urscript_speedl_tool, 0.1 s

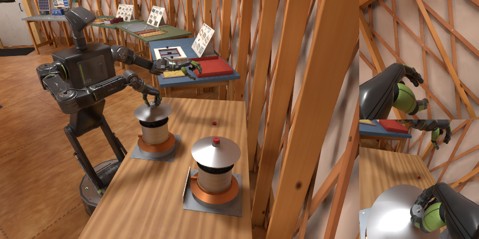R -181 644 1208, -4 99 12, 85 -3 53, 24, tips 15 28 124, 21 66 125, 4 67 125, -12 62 122, -28 64 109. L 77 562 1389, 71 64 -29, -68 74 -3, 36, tips 15 -21 125, 23 -72 125, 7 -72 125, -10 -40 66, -21 -39 59. Base. Camera 943, -2 53 85, 100 4 0

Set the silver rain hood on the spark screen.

speedl(in_tool([0.000, 0.000, 0.000, 0.00, 0.00, 0.00]), a=5) # right
rq_move(226) # right
set_thumb([-0.005, -0.111, 0.025]) # right
set_index([0.001, 0.074, 0.019]) # right
set_middle([-0.001, 0.050, 0.015]) # right
set_ring([0.000, 0.011, 0.000]) # right
set_little([-0.001, 0.010, 0.000]) # right
speedl(in_tool([0.000, 0.000, 0.000, 0.00, 0.00, 0.00]), a=5) # left
rq_move(159) # left
set_thumb([0.000, 0.000, 0.000]) # left
set_index([0.000, 0.000, 0.000]) # left
set_middle([0.000, 0.000, 0.000]) # left
set_ring([0.000, 0.000, 0.000]) # left
set_little([0.000, 0.000, 0.000]) # left
set_base([0.000, 0.000, 0.00])
